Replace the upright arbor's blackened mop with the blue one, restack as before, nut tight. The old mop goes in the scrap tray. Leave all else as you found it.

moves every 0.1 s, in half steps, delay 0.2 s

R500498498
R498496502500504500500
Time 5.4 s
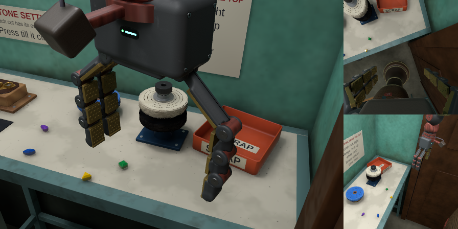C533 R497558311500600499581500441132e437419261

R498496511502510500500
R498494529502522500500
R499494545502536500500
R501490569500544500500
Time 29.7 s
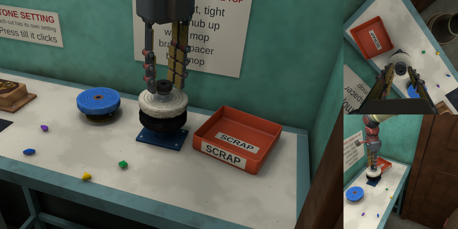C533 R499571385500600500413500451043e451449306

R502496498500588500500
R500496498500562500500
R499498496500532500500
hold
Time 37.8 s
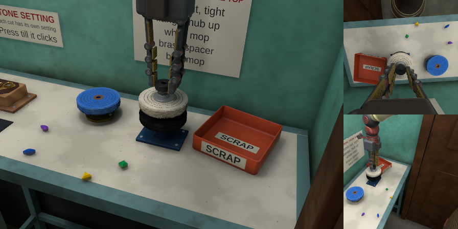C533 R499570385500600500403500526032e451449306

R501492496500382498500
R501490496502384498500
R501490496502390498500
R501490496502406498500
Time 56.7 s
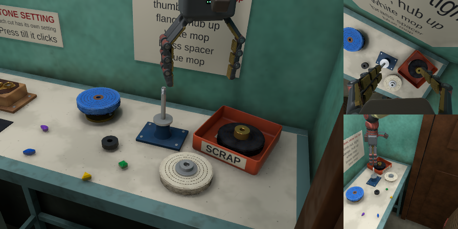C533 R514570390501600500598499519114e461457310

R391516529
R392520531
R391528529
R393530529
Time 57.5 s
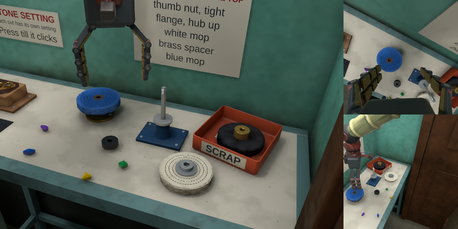C533 R471580403501600500598499519114e440455318

R474532504
R490522500
R499508496
hold
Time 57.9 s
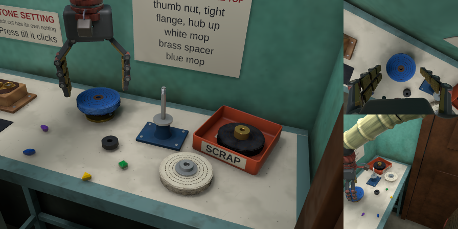C533 R461589406501600500598500519114e435459322

hold
R500496498
hold
R502500498
R502508498
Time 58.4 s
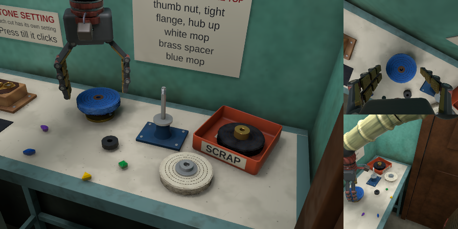C533 R461590406500600500598500519114e435460322

R503516495
R501518496
R501514496500500500478
hold
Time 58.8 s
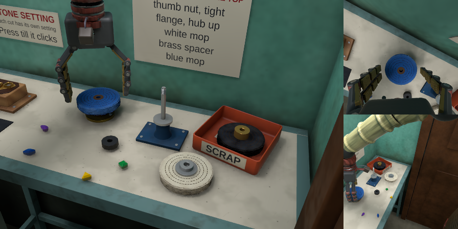C533 R462592406500600500598500519114e435461323

R500500498
R500496498
hold
hold
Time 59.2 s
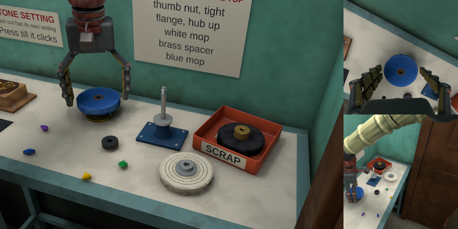C533 R462594406500600500598500519109e436463324

hold
hold
R499496496500500500493
R499496496500500500504
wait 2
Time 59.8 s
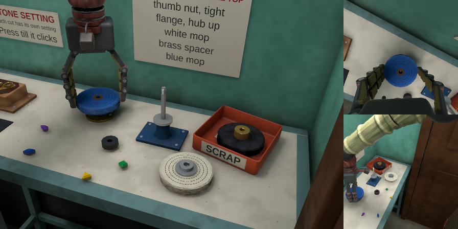C533 R462594406500600500598500519097e436463324

R501488496
R501478496
R501458496
R507442495
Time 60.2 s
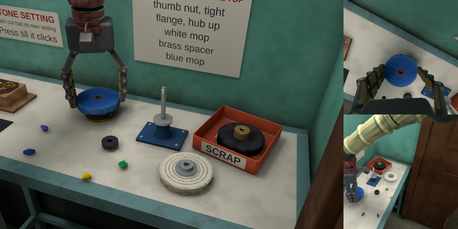C533 R462594406500600500598500519097e435462324

R524426486
R545420475
R567426461
R580436453
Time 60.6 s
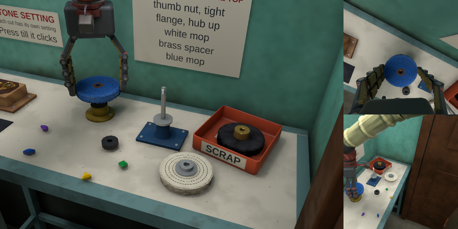C533 R463584405500600500598500519097e435457320

R589448449
R593454451500500500500
R591464449
R584472452
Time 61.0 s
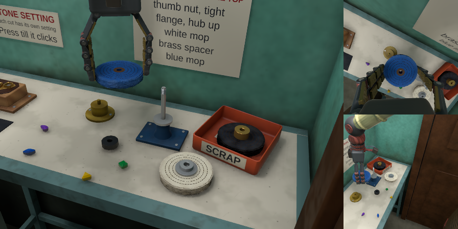C533 R478571397500600500598500519097e441449312

R568488459
R552500469
R529512481
R513514492
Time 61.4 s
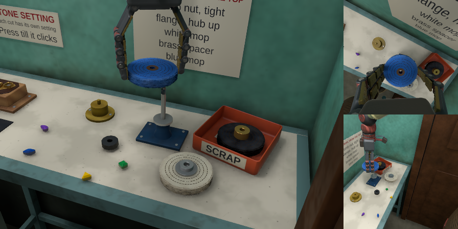C533 R495566388499600500598501519097e449447306

R501508496
hold
hold
hold
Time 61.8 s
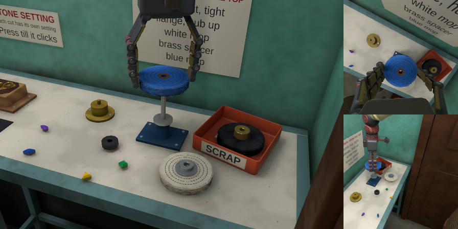C533 R499569386500600500598500519097e451448306

hold
R502502498
R500508498
R499512496
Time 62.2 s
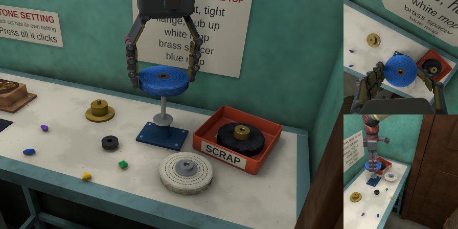C533 R499569385500600500598500519097e451448306

R499510496
R501504496
R500500498
hold
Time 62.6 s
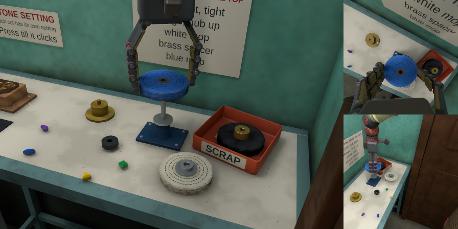C533 R499572385500600500598500519097e451449307

hold
R500500498
R500508498
R499522496
R500534498
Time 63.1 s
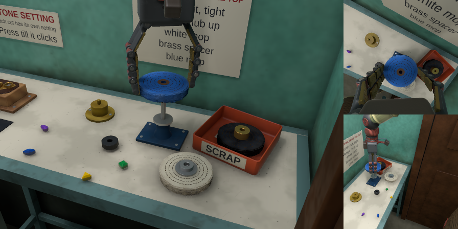C533 R499572386500600500598500519097e451450307

R500544498
R500548498
R500544498
R500538498
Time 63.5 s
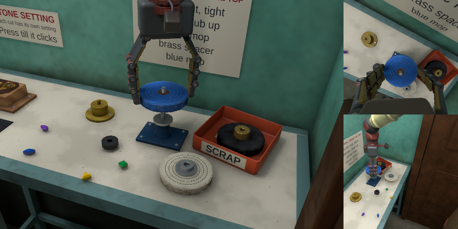C533 R499579386500600500598500519097e453453309

R500526498
R500516498500500500512
R500506498
R500502498
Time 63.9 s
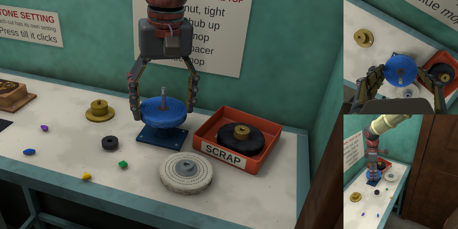C533 R499588386500600500598500519097e454458312

hold
hold
hold
hold
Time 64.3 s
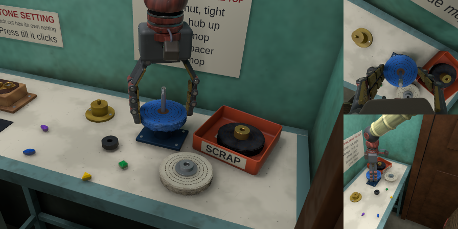C533 R499589386500600500598500519099e454458312

hold
hold
hold
hold
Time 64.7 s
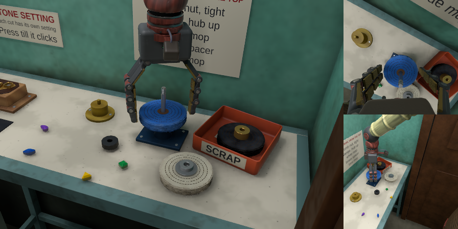C533 R499589386500600500598500519109e454458312

R500490498
R499480496
R501460496
R503446495
R518428497
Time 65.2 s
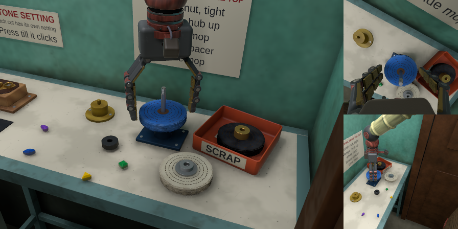C533 R499587386500600500598500519109e454458312

R531426493
R560434493
R581454489
R599480486
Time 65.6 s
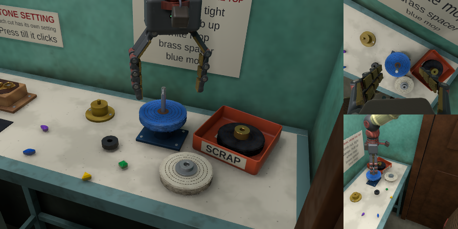C533 R504574385500600500598500519109e454452308

R607498485500500500460
R607516485502500498460
R599526486502500498460
R581544487
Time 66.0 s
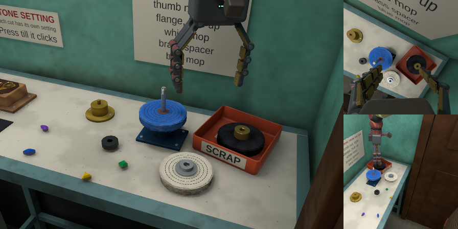C533 R524571383499600500598501519109e463457307

R563558490500500498460
R538562494502500498460
R516556497502500498460
R504538497502500498466
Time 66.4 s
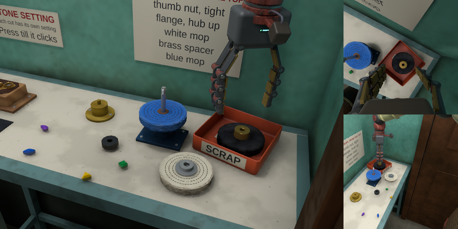C533 R540581381499600500598501519086e473469309

R499522496
R500506498
hold
R498498498
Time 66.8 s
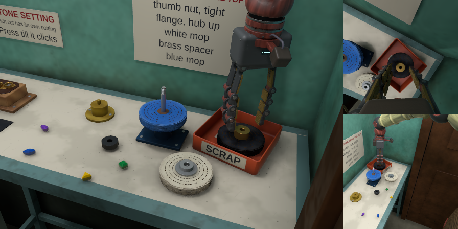C533 R541589381500600500598500519050e476474310

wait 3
R498500498
R498506498
R500516498
R500520498
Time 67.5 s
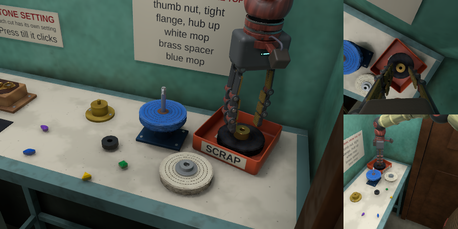C533 R541589381500600500598500519048e476475310

R499518496
R500510498500500500478
R500502498
R498500498
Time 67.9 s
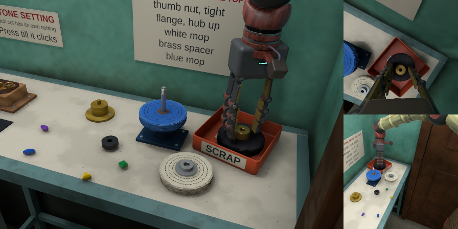C533 R541594381500600500598500519048e477477311

hold
R497498496
hold
hold
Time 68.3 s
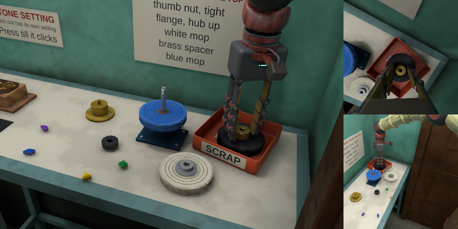C533 R541595381500600500598500519037e477478311

hold
hold
R500496498500500500494
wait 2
R498488498
R497478496
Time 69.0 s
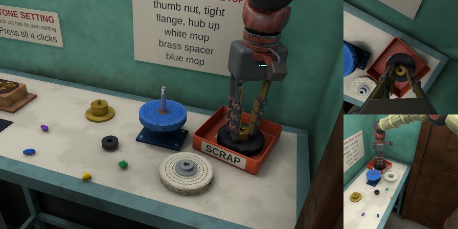C533 R541594381500600500598500519030e477478311

R497458496
R493442497
R474428500
R448426502
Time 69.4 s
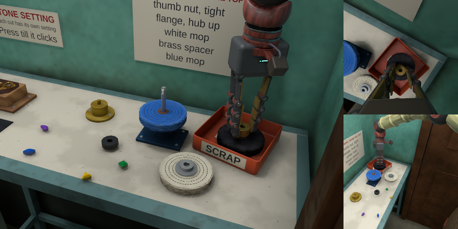C533 R541591381500600500598500519030e476475310

R422430506
R404436509
R398446508
R398448508
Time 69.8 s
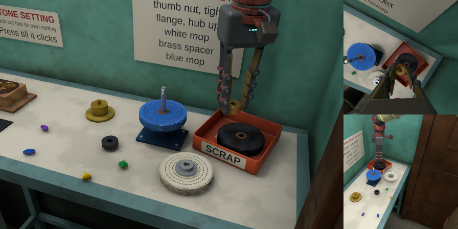C533 R532577382500600501598500519030e469463308

R404456507
R410464506
R426480506
R444494503
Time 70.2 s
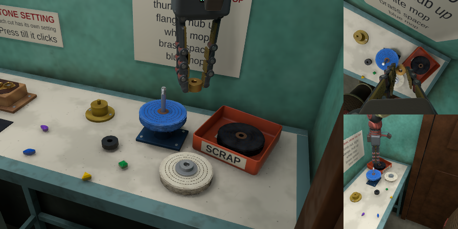C533 R512567384501600500598499519030e457451306

R468508501
R488512498
R500506498
hold
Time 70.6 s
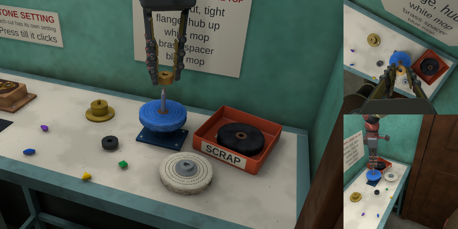C533 R500566385500600500598500519030e451447305

hold
hold
hold
R500502498
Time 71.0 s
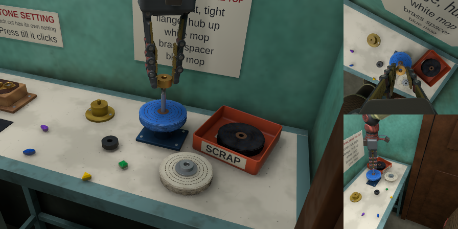C533 R500568385500600500598500519030e451448306

R500508498
R500512498
R500510498
R499506496
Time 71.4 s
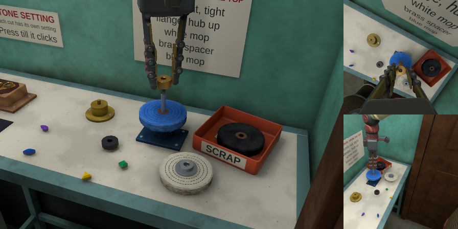C533 R499569385500600500598500519030e451448306

hold
hold
R500494498
hold
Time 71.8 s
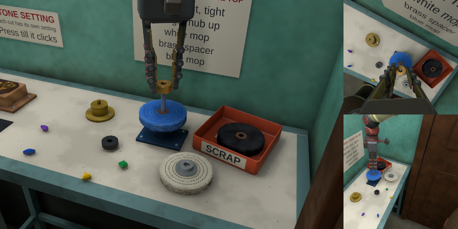C533 R499571385500600500598500519030e451449307

hold
R500502498
R500510498
R500524498
R500534498
R500542498
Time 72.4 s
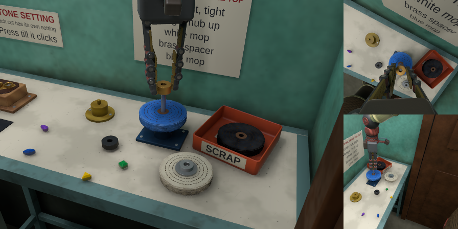C533 R499572385500600500598500519030e451450307

R500540498
R500530498
R500518498502500500513
R500508498
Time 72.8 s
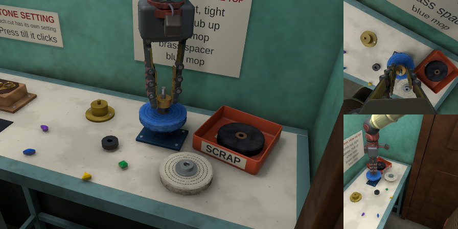C533 R499580385500600500598500519030e453454309

hold
Re506508515
R500498498
hold
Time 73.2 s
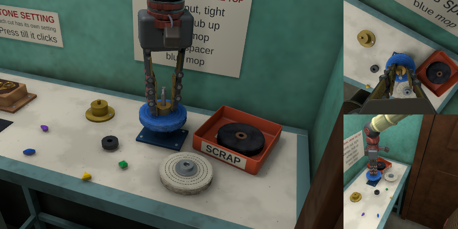C533 R499583385500600501598500519032e453455310

hold
hold
hold
hold
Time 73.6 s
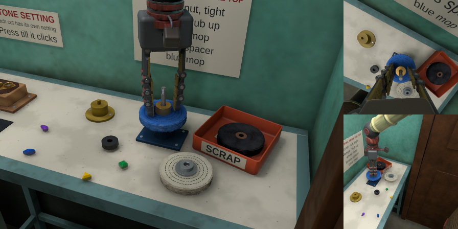C533 R499583386500600501598500519043e453455310

R501488496
R501478496
R501456496
R501440494500500500540
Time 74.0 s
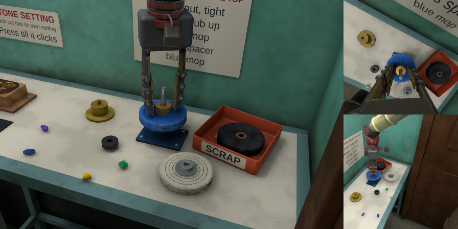C533 R499583386500600501598500519043e453455310

R504420485500500500540
R509416470500500500540
R518430450500500500540
R527458429498502500540
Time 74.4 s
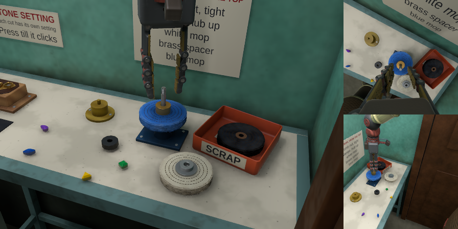C533 R500570384500600501598500519044e452449306

R533496414498502500540
R536528407500500500540
R531560416500500500540
R525580431498500500535
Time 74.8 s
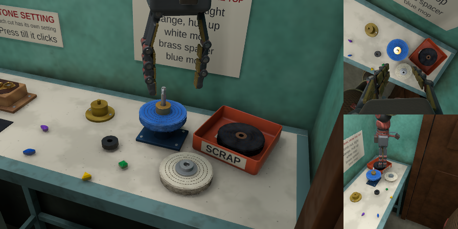C533 R505565370500600500598500518076e451441297

R517594453498500500500
R511598470
R504584485
R501566492
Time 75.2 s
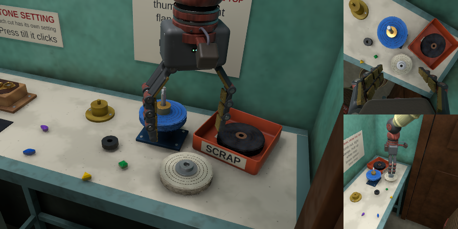C533 R510582357499600500598501519111e457444295

R499540496
R499526494
R500508498
hold
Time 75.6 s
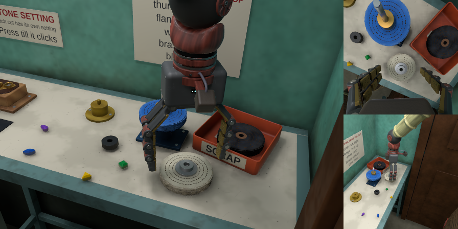C533 R510595356500600500598501519115e461451298

hold
hold
R502502498
R502508498
R501518496
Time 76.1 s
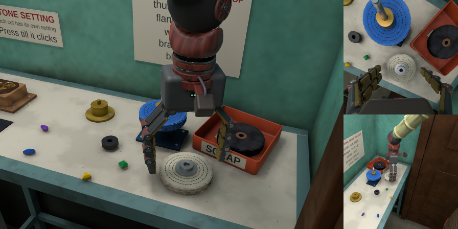C533 R510596356500600500598500519115e461452299

R502522498
R500520498
R500512498500500500477
R499506496
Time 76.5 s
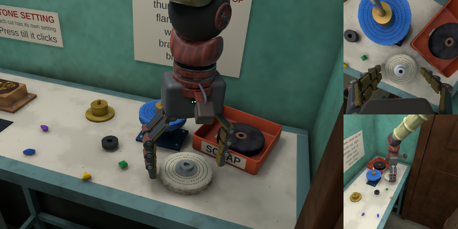C533 R511599356500600500598500519115e463454300

R499502496
hold
hold
hold
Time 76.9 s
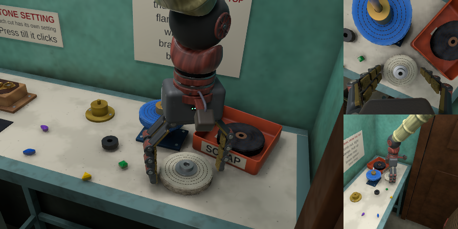C533 R511602356500600500598500519115e463456300

hold
hold
hold
hold
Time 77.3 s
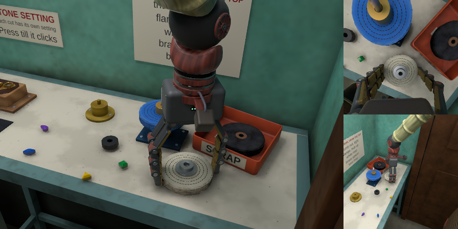C533 R511602356500600500598500519097e463456301

R500492498502500500494
R500484498
R500470498
R498458498
R498442502
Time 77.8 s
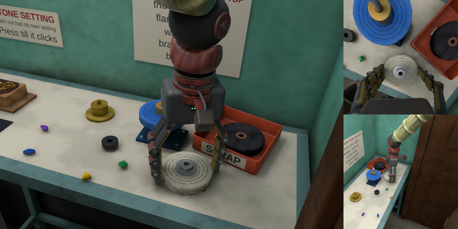C533 R511601356500600501598500519097e463455300

R497432505
R496422511
R492420515
R490420524
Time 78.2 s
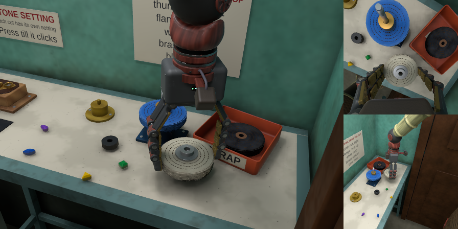C533 R510591356500600501598500518097e460449297

R487424530
R482434541
R478442550
R475456561
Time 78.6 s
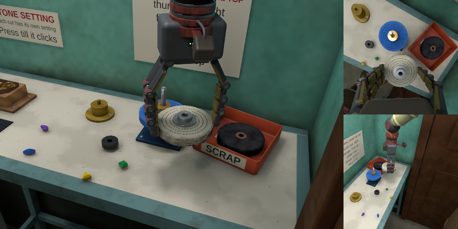C533 R509576361500600501598500518097e455443295

R474468565
R474480567
R475490561
R479500548
